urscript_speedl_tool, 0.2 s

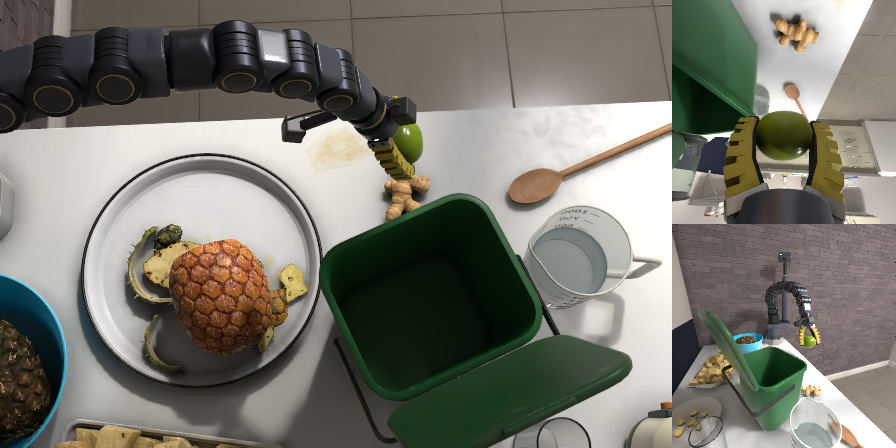R 81 893 366, 46 89 -2, 5 0 100, 49. Camera 1138, 0 96 28, 100 0 0

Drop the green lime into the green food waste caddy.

speedl(in_tool([-0.047, -0.231, -0.030, -0.07, -0.08, -0.10]), a=5)
rq_move(148)
